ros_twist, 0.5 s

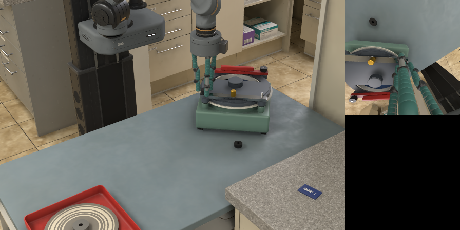R 520 97 151, 0 -1 -100, 9 -100 0, 34. Base. Camera 1741 -799 993, -72 45 -53, 55 84 -3

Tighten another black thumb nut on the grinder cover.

twist: {linear: {x: 0.000, y: 0.000, z: 0.000}, angular: {x: 0.01, y: 0.01, z: 2.24}}
gripper: {position: 0.034}
cmd_vel: {linear: {x: 0.000, y: 0.000}, angular: {z: 0.000}}
